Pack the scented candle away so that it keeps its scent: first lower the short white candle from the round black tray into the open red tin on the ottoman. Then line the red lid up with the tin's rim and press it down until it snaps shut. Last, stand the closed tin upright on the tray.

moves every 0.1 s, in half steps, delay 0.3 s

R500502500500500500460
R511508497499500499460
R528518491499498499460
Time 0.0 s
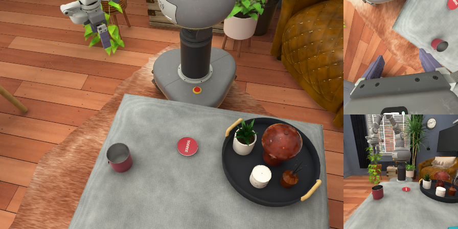C554 R425677463500600500551500414094e462547490

R556532482494498497500
R582546474493496496460
R599556468491496494463
R607562465491496494500
R611564463490496493500
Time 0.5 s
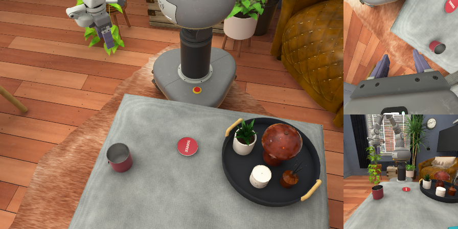C554 R431680461501600498552498415055e462548489

R614564463490496493500
R614564463490496493500
R614564463490496493500
R614566463490496493500
R613564465490496493500
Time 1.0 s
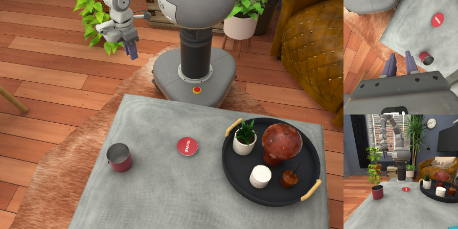C554 R454693453506599492554490417027e462554481

R614564463490496493500
R614564463490496493500
R613564465490496493500
R613564465490496493500
R614564463490496493500
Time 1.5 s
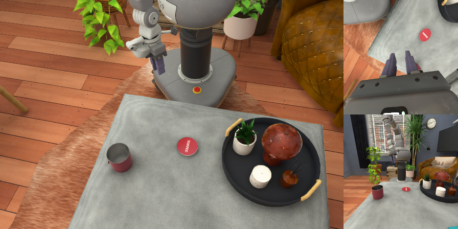C554 R479707445511598485556482419027e462566469

R614564463490496493500
R614564463490496493500
R613564465490496493500
R613564465490496493500
R613564465490496493500
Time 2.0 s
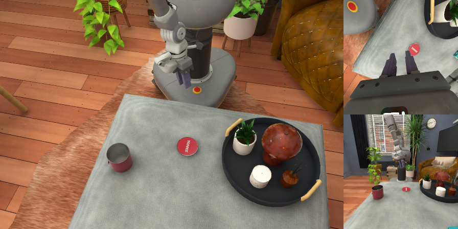C554 R504721438516596479557474423027e468583456

R613562465489496492500
R613562465490496493500
R610562465490496493500
R607560465490496493500
R590552471491496494500
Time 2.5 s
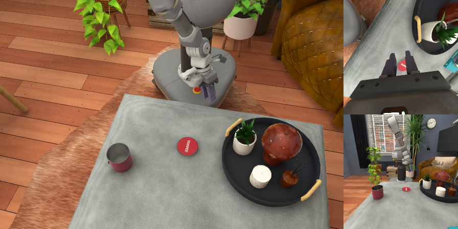C554 R529734430522594473558465426027e478601446

R570540477493498496500
R544524484
R523512491
R507506499499500499500
hold
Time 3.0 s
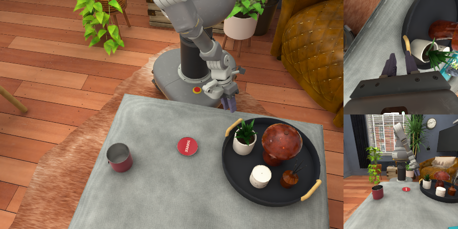C554 R549745424526591469559459430027e492618442

hold
hold
hold
hold
R499502499
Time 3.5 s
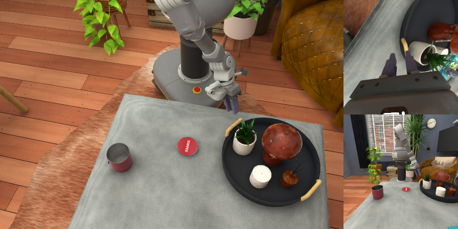C554 R550746424527591468558458430027e493620442

hold
hold
hold
R508512489
R515522479
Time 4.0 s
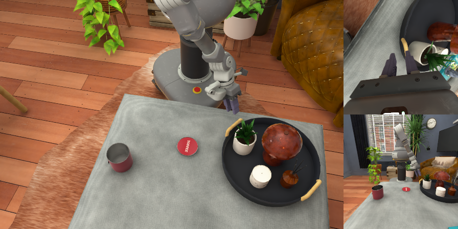C554 R550746423527591468558458430027e493620442

R522530471
R522532471
R520534474
R515534479
R511534486
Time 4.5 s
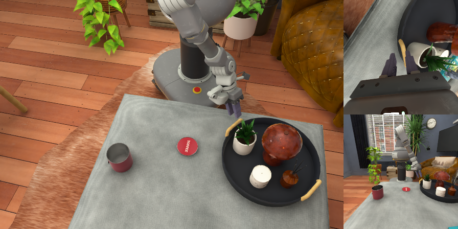C554 R553750420527591468558458430027e496622442

R508530489
R506522494
R503512497
hold
hold
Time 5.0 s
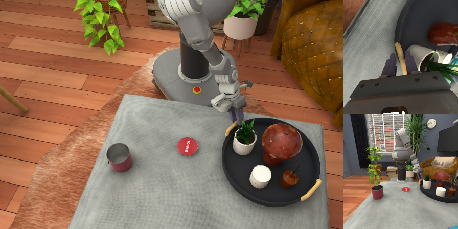C554 R556756416527591468558458430027e501628442

hold
R500502500500498500473
hold
hold
hold
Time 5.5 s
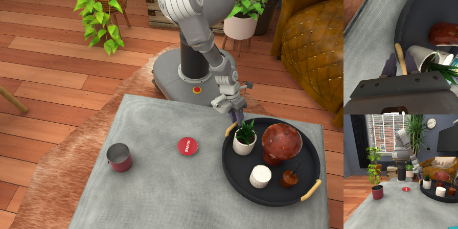C554 R556757416527591468558458430027e502629442

hold
hold
R500502503500502500500
hold
R503502508500506500500
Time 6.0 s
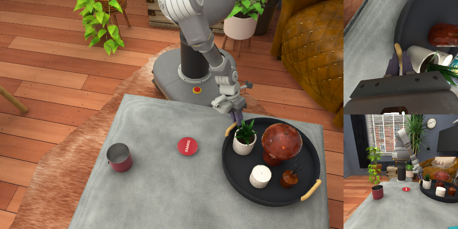C554 R556757416527591468559458431014e502629442

R512502520500512500500
R522502532500520500500
R529502542501522499500
R532502548501524499500
R533502549501522499500
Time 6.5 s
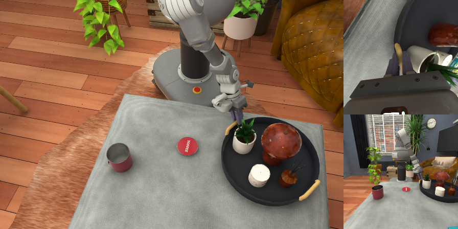C554 R557757417526591466557458429014e502630442

R534502548503522497500
R535502551503522497500
R533504549503520497500
R530504544503518497500
R523504534503512497500
